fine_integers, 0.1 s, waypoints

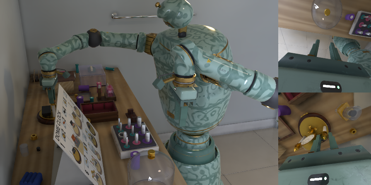R 647 -300 870, 0 0 -100, 47 88 0, 26. L 428 381 1035, 1 0 -100, -35 -94 0, 34. Base. Camera 961 998 1493, -48 -77 -42, -85 52 1
64735,-29986,87028,7651,30467,-61,2580,42823,38146,103512,30923,-5539,156,3370,0,0,0

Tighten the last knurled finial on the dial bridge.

64719,-30051,87033,7798,30454,-81,2580,42762,38176,103557,30852,-5545,217,3370,13,24,5
